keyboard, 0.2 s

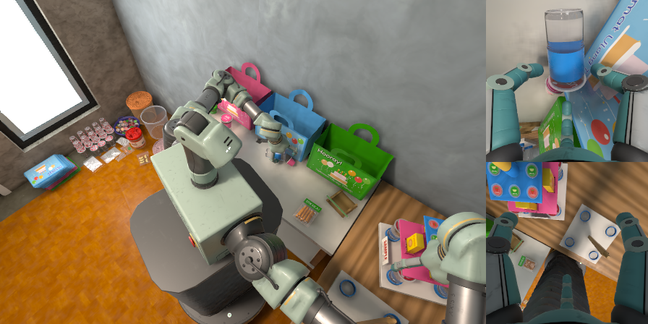R 452 657 134, 30 95 -1, -64 19 -75, 142, tips 0 -82 147, 71 41 147, -71 41 147. L 185 977 726, 34 92 19, -23 -11 97, 77, tips 0 47 147, 40 -23 146, -41 -24 146. Base. Camera 1033, 0 82 57, 100 0 0

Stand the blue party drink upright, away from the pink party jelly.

L> d3 f7 w1
